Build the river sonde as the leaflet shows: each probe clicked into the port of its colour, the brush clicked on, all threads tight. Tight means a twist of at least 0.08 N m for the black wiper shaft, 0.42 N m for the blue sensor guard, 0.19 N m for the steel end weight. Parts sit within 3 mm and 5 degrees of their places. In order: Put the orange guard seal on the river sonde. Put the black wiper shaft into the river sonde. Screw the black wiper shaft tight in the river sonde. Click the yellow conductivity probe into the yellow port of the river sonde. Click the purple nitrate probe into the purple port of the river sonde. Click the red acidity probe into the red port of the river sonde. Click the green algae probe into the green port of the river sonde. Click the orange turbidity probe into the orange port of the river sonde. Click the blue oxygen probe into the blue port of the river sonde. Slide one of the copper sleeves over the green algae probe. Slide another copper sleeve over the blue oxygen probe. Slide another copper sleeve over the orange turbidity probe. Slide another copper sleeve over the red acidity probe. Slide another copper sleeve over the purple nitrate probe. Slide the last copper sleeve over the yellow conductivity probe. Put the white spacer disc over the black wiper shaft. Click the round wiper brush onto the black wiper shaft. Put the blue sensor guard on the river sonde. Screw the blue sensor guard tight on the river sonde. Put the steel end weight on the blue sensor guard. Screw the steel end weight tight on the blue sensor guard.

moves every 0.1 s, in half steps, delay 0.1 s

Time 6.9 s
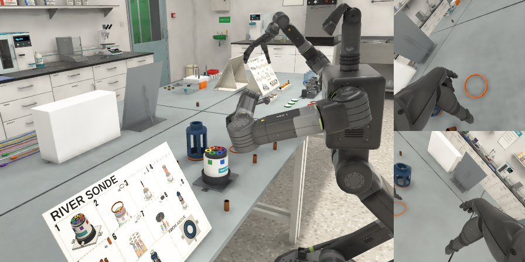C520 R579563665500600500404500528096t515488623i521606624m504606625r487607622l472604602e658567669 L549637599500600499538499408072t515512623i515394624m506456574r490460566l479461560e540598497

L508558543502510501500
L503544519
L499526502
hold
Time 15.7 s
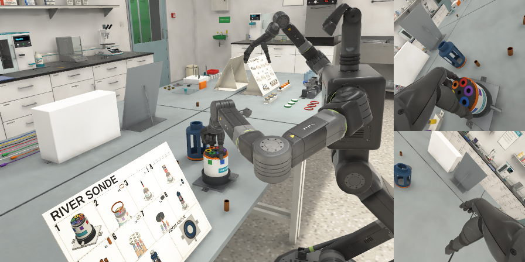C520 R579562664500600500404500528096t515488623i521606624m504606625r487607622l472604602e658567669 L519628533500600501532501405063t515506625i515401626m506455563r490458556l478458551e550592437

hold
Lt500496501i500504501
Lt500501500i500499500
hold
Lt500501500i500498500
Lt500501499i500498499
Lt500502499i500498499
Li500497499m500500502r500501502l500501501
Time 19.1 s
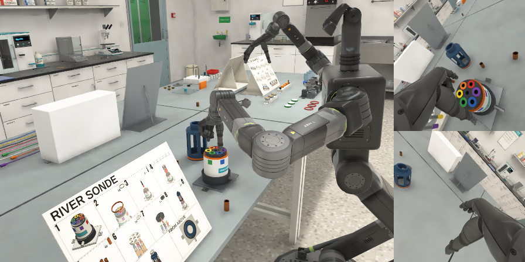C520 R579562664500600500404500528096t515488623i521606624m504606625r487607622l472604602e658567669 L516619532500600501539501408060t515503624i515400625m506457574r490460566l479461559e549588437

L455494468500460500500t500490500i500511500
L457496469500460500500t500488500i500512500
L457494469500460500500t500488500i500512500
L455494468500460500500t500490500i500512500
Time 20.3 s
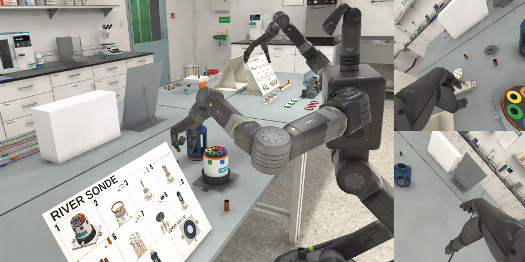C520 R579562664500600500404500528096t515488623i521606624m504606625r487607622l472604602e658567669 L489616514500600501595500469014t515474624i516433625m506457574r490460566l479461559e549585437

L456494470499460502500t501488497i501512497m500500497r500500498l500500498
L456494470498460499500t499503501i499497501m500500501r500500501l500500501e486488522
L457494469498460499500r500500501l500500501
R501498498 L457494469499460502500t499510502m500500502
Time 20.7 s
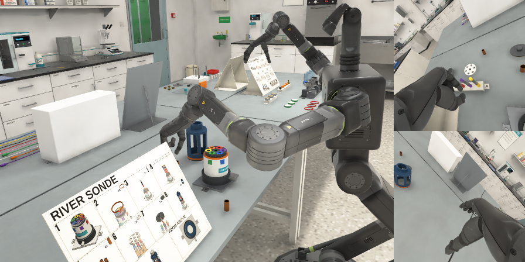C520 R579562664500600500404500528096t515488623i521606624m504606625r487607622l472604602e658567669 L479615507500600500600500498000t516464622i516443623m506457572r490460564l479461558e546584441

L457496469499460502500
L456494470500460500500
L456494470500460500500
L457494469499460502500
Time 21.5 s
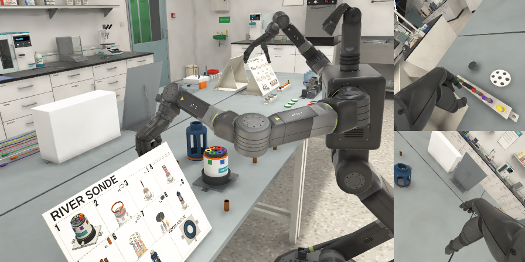C520 R579562664500600500404500528096t515488623i521606624m504606625r487607622l472604602e658567669 L460614495500600500585500553014t515474624i515433626m506457574r490460566l479461560e539581456

L463502474499464502500
L471512477499468502500
L482526486498482499500
L491532490
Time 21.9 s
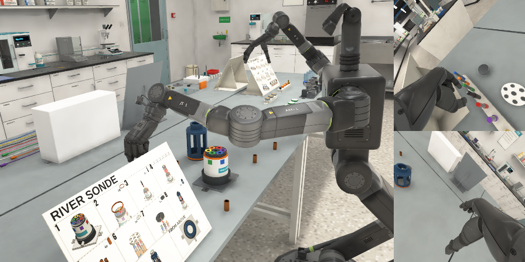C520 R579562665500600500404500528096t515488623i521606624m504606625r487607622l472604602e658567669 L452614490500600500568500573014t515474624i515433626m506457574r490460566l479461560e537579466

L498524495499500502500
hold
hold
L501498498
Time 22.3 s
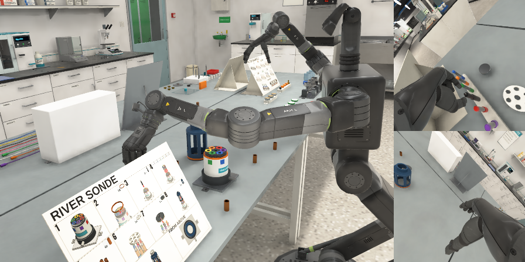C520 R579562664500600500404500528096t515488623i521606624m504606625r487607622l472604602e658567669 L451619489500600500566501575014t515474624i515433626m506457574r490460566l479461560e536581468

hold
hold
L502516496
L503532497e499510497
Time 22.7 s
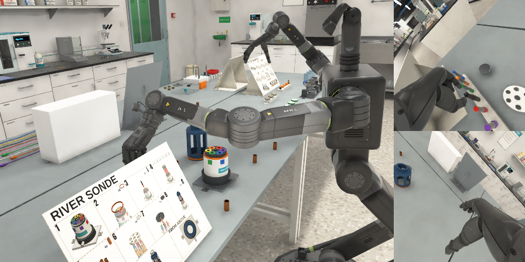C520 R579562665500600500404500528096t515488623i521606624m504606625r487607622l472604602e658567669 L451619489500600499566501575014t515474624i515433626m506457574r490460566l479461560e536581468

L503540497
L501534498
L501522498
hold
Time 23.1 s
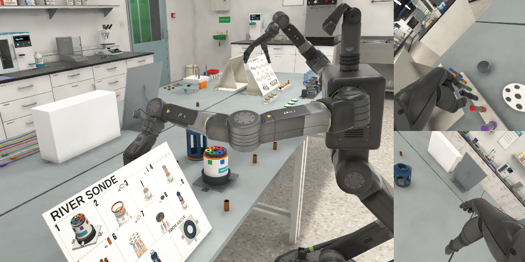C520 R579562664500600500404500528096t515488623i521606624m504606625r487607622l472604602e658567669 L451627489500600499566501575014t515474624i515433626m506457574r490460566l479461560e537583468

hold
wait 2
L503498497t500497500i500504500
Lt500495500i500506500
hold
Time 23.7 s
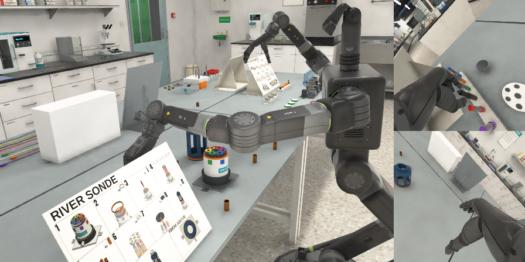C520 R579562664500600500404500528096t515488623i521606624m504606625r487607622l472604602e658567669 L451628489499600499566501575013t515473624i515433626m506457574r490460566l479461560e537584467

Lt500496500i501506500
Lt500496500i501506500
L502498496t500496500i501506500
Lt500500499i500502499
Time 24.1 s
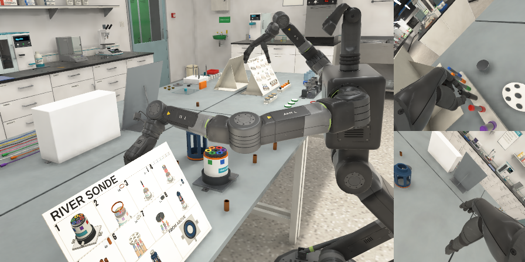C520 R579562664500600500404500528096t515488623i521606624m504606625r487607622l472604602e658567669 L451628489499600499566501575004t515468624i516441626m506457574r490460566l479461560e537584467

Lt501496499i501506498m500500499r500500499l500500499
Lt501493498i501508497m500500497r500500497l500500497
L503496499t501492498i501507498l501500497
L503484499m500500497r500500497
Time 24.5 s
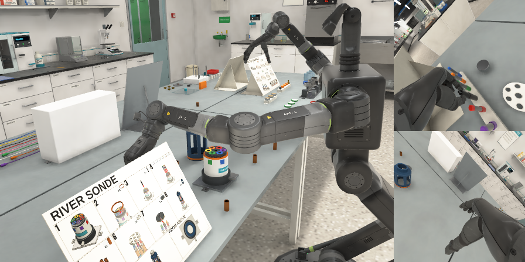C520 R579562664500600500404500528096t515488623i521606624m504606625r487607622l472604602e658567669 L451628489500600499566501575003t515468624i516443625m506457573r490460565l479461558e537584467

L501470498m500500497r500500497l501499498
L501462498i501507498m500500497l500500498
L503464499m500500497r500500497l500500498
L503474499m500500497l500500498
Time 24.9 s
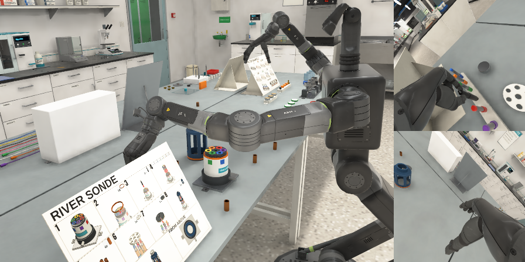C520 R579562664500600500404500528096t515488623i521606624m504606625r487607622l472604602e658567669 L451623489499600499566501575003t515467624i516443626m506456569r490460561l479460555e537582467

hold
Lt500493498m500500497r499499498l500499498
L501498498
hold
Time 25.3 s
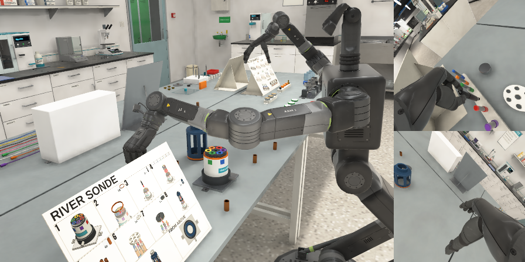C520 R579562664500600500404500528096t515488623i521606624m504606625r487607622l472604602e658567669 L451620489499600500566501575003t515467624i516443626m507456566r490460559l479460553e537581467

Lm500499499r500498499l500499500
L501494498
L502478496
L502456496501502498500
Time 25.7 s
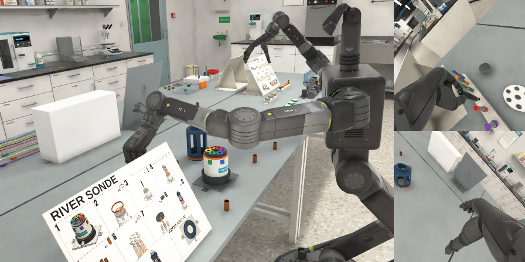C520 R579562664500600500404500528096t515488623i521606624m504606625r487607622l472604602e658567669 L451620489500600499566501575003t515467624i516443626m507455564r490458557l478459552e537581467

L501428498501506498500
L503408499500508500500
L506396501500510500500e503446499
L512394503500510500500e502442501
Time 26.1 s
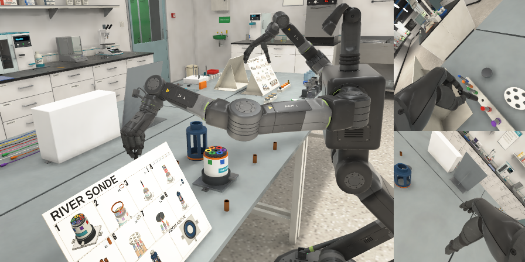C520 R579562664500600500404500528096t515488623i521606624m504606625r487607622l472604602e658567669 L451604489500600500569500572003t515467624i516443626m507455564r490458557l478459552e536575468

L527402514500510500500
L547420528500512500500
L567448542500512500500
L583474550500510500500
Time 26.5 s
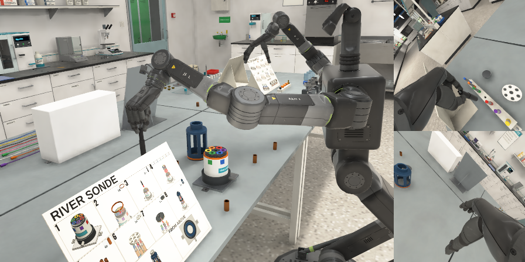C520 R579562665500600500404500528096t515488623i521606624m504606625r487607622l472604602e658567669 L458586493500600499575501566003t515467624i516443626m507455564r490458557l478459552e537565466

L591494556501510498500e505510474
L591502556501510498500e506498476
L591506558501510498500e510478476
L592508559501508498500e509466484
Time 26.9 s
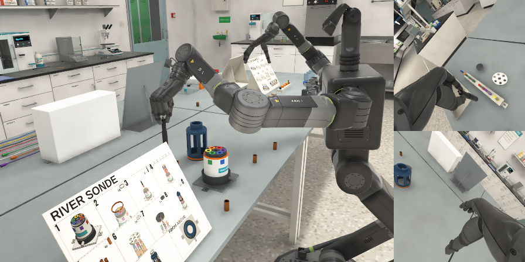C520 R579562664500600500404500528096t515488623i521606624m504606625r487607622l472604602e658567669 L478585507499600499580501560003t515467624i516443626m507455564r490458557l478459552e539565459

L595506558501508498500e509458489
Re500502500 L593510557501510498500e509454499
Re503494499 L591506558501510498500e510444507
L591504558503510499500e511440515
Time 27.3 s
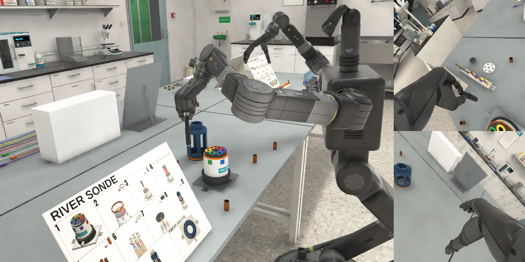C520 R579562665500600500404500528096t515488623i521606624m504606625r487607622l472604602e657568669 L495587518499600499584501555003t515467624i516443626m507455564r490458557l478459552e540558458

L591510556502508496500e511440524
L589508555501508498500e515434532
L569520542501506498500e515442530
L548532529501506498500e512458523
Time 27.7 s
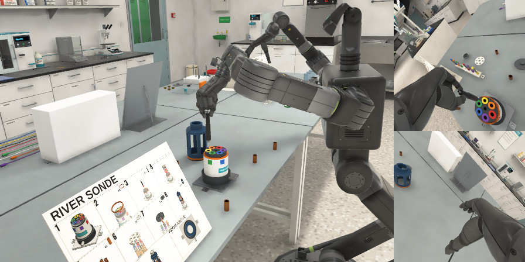C520 R579562665500600500404500528096t515488623i521606624m504606625r487607622l472604602e658567669 L513589530499600499587501549003t515467624i516443626m507455564r490458557l478459552e542545463

L525538513e509474515
L510534502e501494507
L501520498e498502504
hold
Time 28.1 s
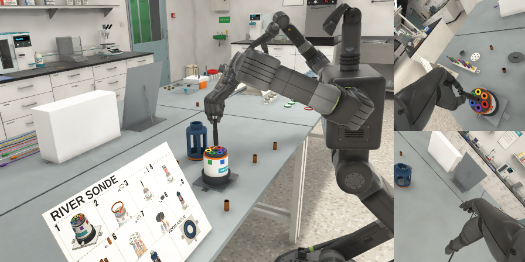C520 R579562664500600500404500528096t515488623i521606624m504606625r487607622l472604602e658567669 L518596532500600499588500548003t515467624i516443626m507455564r490458557l478459552e544540466

L501500498
hold
hold
hold
L499504497
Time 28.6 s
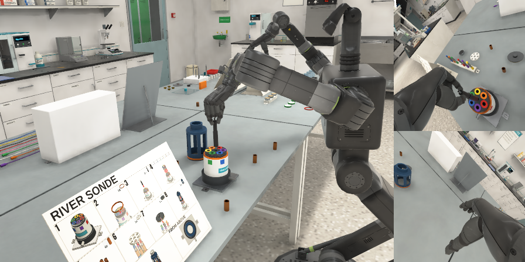C520 R579562665500600500404500528096t515488623i521606624m504606625r487607622l472604602e658567669 L518597533500600500588500548003t515467624i516443626m507455564r490458557l478459552e544540466

L499512497
L501514498
L501512498
L501506498
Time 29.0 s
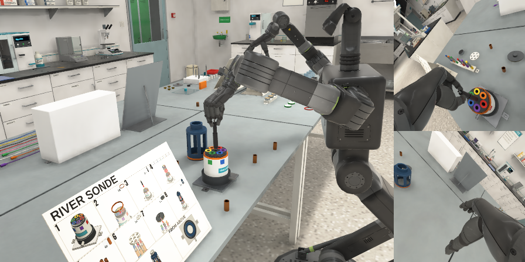C520 R579562664500600500404500528096t515488623i521606624m504606625r487607622l472604602e658567669 L518599533500600500588500548003t515467624i516443626m507455564r490458557l478459552e543541466

L501502498
Lt503492498
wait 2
L502500496i501505498
L503500497500502500500
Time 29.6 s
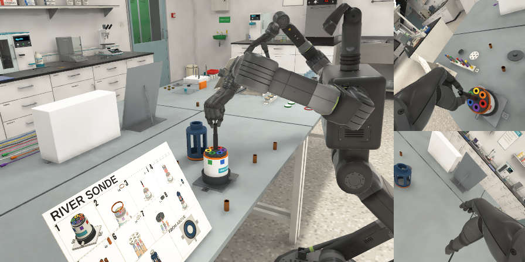C520 R579562664500600500404500528096t515488623i521606624m504606625r487607622l472604602e658567669 L518600533500600500588500548004t515469624i516444625m507455564r490458557l478459552e543541466

L503500497500514500500
L501498498500528500500
L501498498502536501500
L501498498502538501500
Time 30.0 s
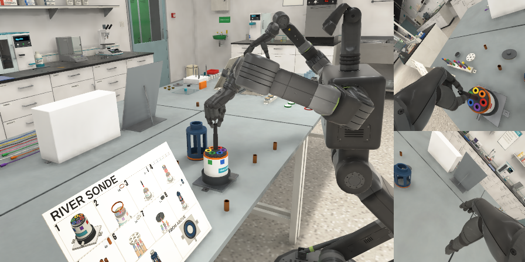C520 R579562665500600500404500528096t515488623i521606624m504606625r487607622l472604602e658567669 L518600533500600499593500536004t516468624i516443625m507455564r490458557l478459552e544542464

L501498498500536500500
L500500500500536500500t499493498i501507498e507506468
L498500499500538500500
L501498498500538500500
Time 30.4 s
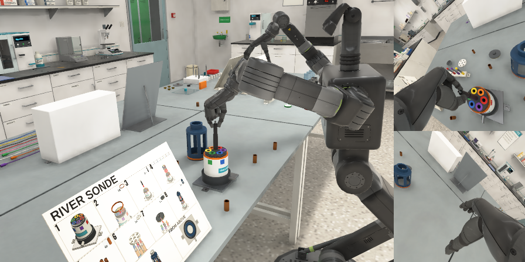C520 R579562664500600500404500528096t515488623i521606624m504606625r487607622l472604602e658567669 L518600533500600500599500510004t516468624i516443625m507455564r490458557l478459552e545544457

L501498498501536498500
L499500497503536499500
L499500497502536501500e510512465
L501498498502536501500
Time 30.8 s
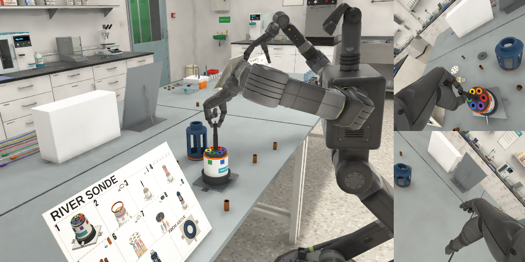C520 R579562664500600500404500528096t515488623i521606624m504606625r487607622l472604602e658567669 L518600533500600500599500484004t516468624i516443626m507455564r490458557l478459552e546546450

L500498500500536500500
L500500500500538500500
L501498498500538500500
L501498498502536501500
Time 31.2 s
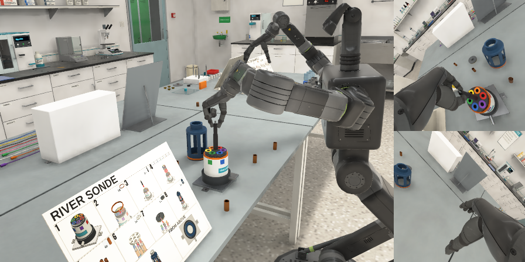C520 R579562664500600500404500528096t515488623i521606624m504606625r487607622l472604602e658567669 L518600533500600500591500458004t516468624i516443626m507455564r490458557l478459552e548549444

L499500497503536499500
L500498500501536498500e509508480
L501498498500536500500t498493499
L500498500500534500500
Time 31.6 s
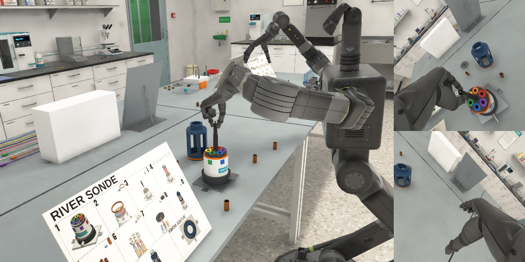C520 R579562664500600500404500528096t515488623i521606624m504606625r487607622l472604602e658567669 L518600533500600500575500434004t516468624i516443626m507455564r490458557l478459552e550552439

L499498497502522501500
L499498497
L501500498
hold
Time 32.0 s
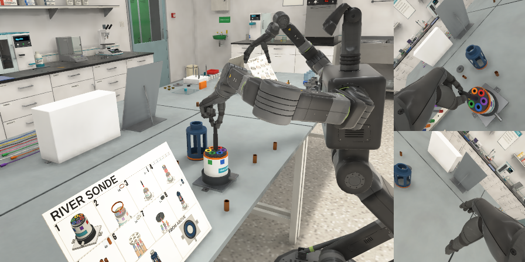C520 R579562664500600500404500528096t515488623i521606624m504606625r487607622l472604602e658567669 L518600533500600501568501427004t515468625i516443626m507455564r490458557l478459552e551554437

L501500498498500499500
Lt499498499i501499500m500501503
Lt499512502i500485503m499503520r500500501
Lt499531502i502471503m498483549r500500502l501500502
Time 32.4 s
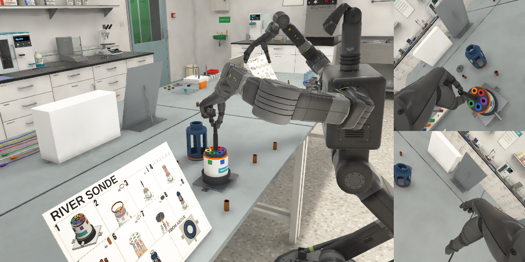C520 R579562664500600500404500528096t515488623i521606624m504606625r487607622l472604602e658567669 L518600533500600500568500427004t515468625i516441626m507456566r490458557l478459552e550554438

Lt500538500i506458499m498453556r500502506l500500503
Lt501530497i505470497m501437538r500501504l500501504
Lt501518496i506482496
Li503492497r500500502
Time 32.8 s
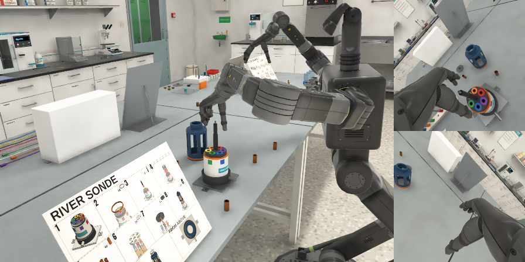C520 R579562664500600500404500528096t515488623i521606624m504606625r487607622l472604602e658567669 L518600533500600500568500427094t515508624i522398626m506400626r490459562l478460556e550554438

Li502496499m500493499l500500502
Lt500496501i500504501m500502500r500501503l501501503
L503498497t500490501i500511501m500509500
L507498494500494500500t500488501i500514501m500511500
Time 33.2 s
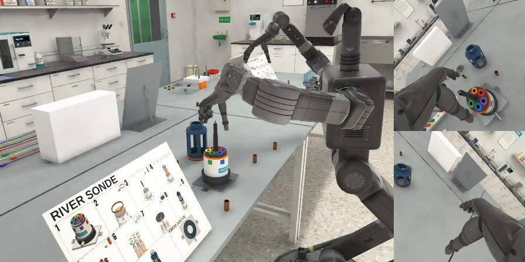C520 R579562664500600500404500528096t515488623i521606624m504606625r487607622l472604602e658567669 L518600533500600500568500427096t515509624i523398625m506396626r490460565l479460559e550554438

L504500495500460500500t500488500i500511500m500511500r500500501
L503500497500424500500t500489500i500510500m500511500
L502498501500406500500t500488500i500511500m500512500e479460559
L499496502500402500500t500487500i500510500m500512500
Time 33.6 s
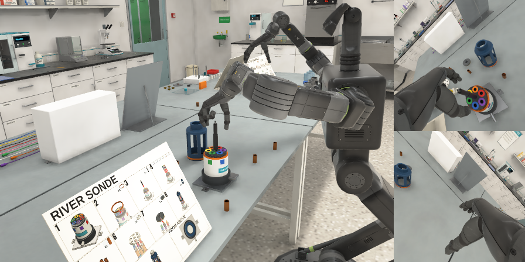C520 R579562664500600500404500528096t515488623i521606624m504606625r487607622l472604602e658567669 L519600533500600500589500454066t515494624i523414626m506411626r490460566l479461560e549551441

L499498502499400502500t500489500i500511500m500512500e478454588
L500498500499400502500t500490500i500512500m500512500
L499498497499400502500t500491500i500513500m500513500
L501498498498402499500t500491500i500506500m500511500e492468596
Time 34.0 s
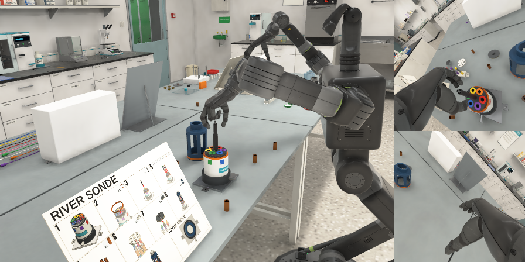C520 R579562665500600500404500528096t515488623i521606624m504606625r487607622l472604602e658567669 L519600533500600501597500523038t515480625i524428626m506427626r490460566l479461560e545543457

L501500498498402499500t500492500i500505500m500506500e512438599
L500498500498402499500t500496500m500503500e524432602
L500496500500400500500t500500499i500503499m500502499e526446593
L501496498500406500500t500495499i500504499m500503499r500500498l500500499e514478575
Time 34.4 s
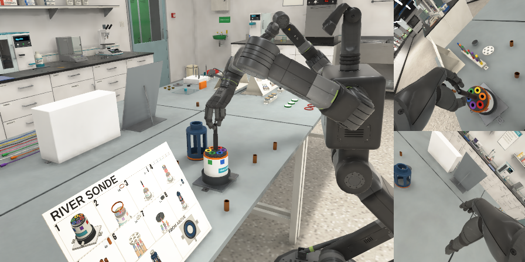C520 R579562665500600500404500528096t515488623i521606624m504606625r487607622l472604602e658567669 L519600534500600500560500580022t515472625i524435626m506435626r490460566l479461560e546533476

L499496497500440500500t500498500i500501500m500500499r499500500l500501500
Li500499500m500499500r500500501
L500500496500498500500r500500501
hold
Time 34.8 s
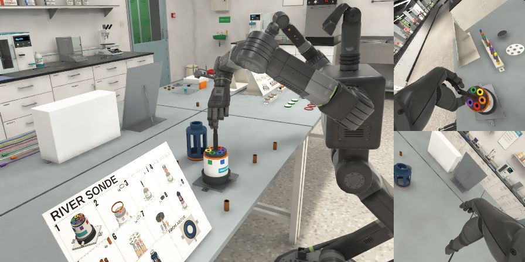C520 R579562664500600500404500528096t515488623i521606624m504606625r487607622l472604602e658567669 L518600534500600500528500596019t515470624i523436625m506436625r490460566l479461560e548531486

Lt500497500i500502500m500502500l500499500
Lt500495500i500504500m500504500
L501498498t500495500i500504500m500504500
Lt500495500i500504500m500504500
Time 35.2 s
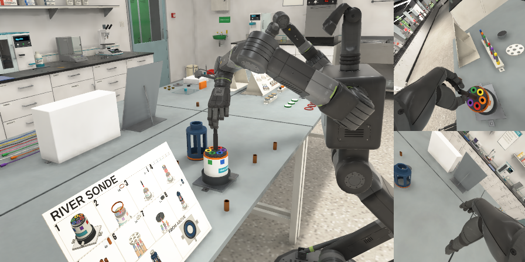C520 R579562665500600500404500528096t515488623i521606624m504606625r487607622l472604602e658567669 L519600534500600500528500596014t515467624i524438625m506438625r490460566l478461560e548531486

L502498496500508500500t500496500i500504500m500504500
L502498496500542500500i500504500m500505500
L502498496500580500500t500501500i500505500m500499500e509484454
L502498496502600501500t500495498i500501499m500501499
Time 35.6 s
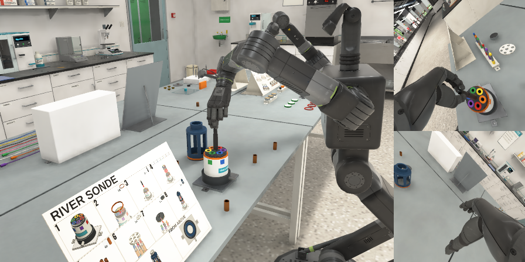C520 R579562665500600500404500528096t515488623i521606624m504606625r487607622l472604602e658567669 L518600533500600500546500589008t516465625i524442626m506442626r490460566l478461560e548530484

L502498496502604501500t500488496i499503498m500504498r500500497l501500498
L502500496500604500500t500482494i499505498m500508497e509504413
L502498496500604500500i499506498r500500497l501500497
L500498496500604500500r500500497
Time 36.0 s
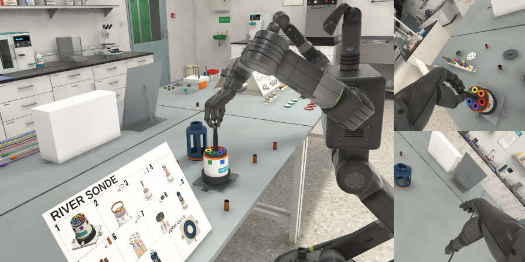C520 R579562664500600500404500528096t515488623i521606624m504606625r487607622l472604602e658567669 L519600533500600500594500534006t516463624i524443625m507442625r490460564l479461558e550529468

L500498496502604501500t499485495r500500497l501500498e513538397
L500498496502606501500r500500497l500500498
L500498496503604499500r500500497l500500498
L497498497501598498500e513550429
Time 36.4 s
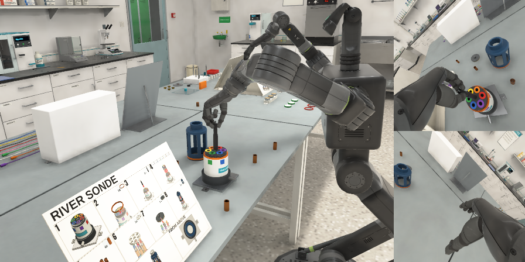C520 R579562664500600500404500528096t515488623i521606624m504606625r487607622l472604602e658567669 L519600533500600499588500453005t517463624i524443625m507441625r490460560l479460555e553539444

L497498497503590499500m499508496r500499497l500499498
L497498497502586501500
L496498498503586499500e486564481
L496498498501586498500r500499499l500499498
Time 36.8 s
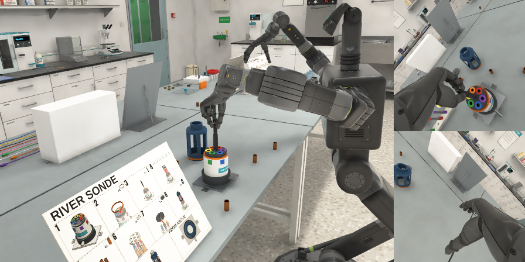C520 R579562664500600500404500528096t515488623i521606624m504606625r487607622l472604602e658567669 L519600533499600499550500413005t517463624i524443625m506442625r490459558l478460553e553546437

L496498498501588498500
L496498498501592498500
L498498499501598498500t498486495m500507497r499499499
L498498499501602498500
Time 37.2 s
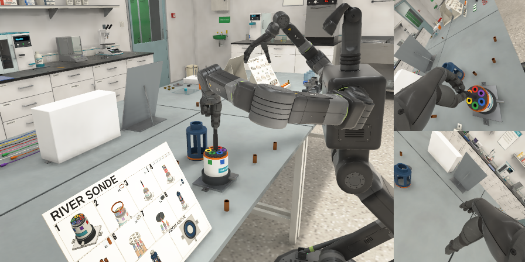C520 R579562664500600500404500528096t515488623i521606624m504606625r487607622l472604602e658567669 L519600532500600499488499401005t517463624i524443625m506442625r490459557l478459551e548557439

L497498501501606498500
L499498502501606498500e464508591
L499498502501606498500
L500498500498600499500
